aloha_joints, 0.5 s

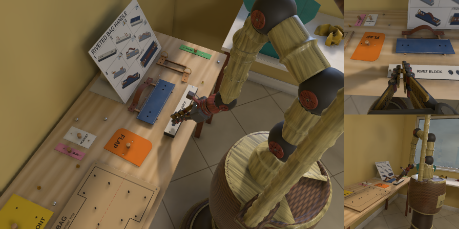R joints 12 1 58 118 139 37 2, 458 23 70, 56 28 -78, 46 -89 1, 4. Torso joints 266. Base. Camera -32 624 1172, 38 -45 -81, -69 -72 7
[0.206, 0.020, 1.015, 2.066, 2.434, 0.646, 0.033, 0.03, 0.266, 0.000, 0.000, 0.000]

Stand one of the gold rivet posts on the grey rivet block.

[0.184, 0.051, 1.049, 2.021, 2.474, 0.661, 0.010, 0.00, 0.266, 0.000, 0.000, 0.000]
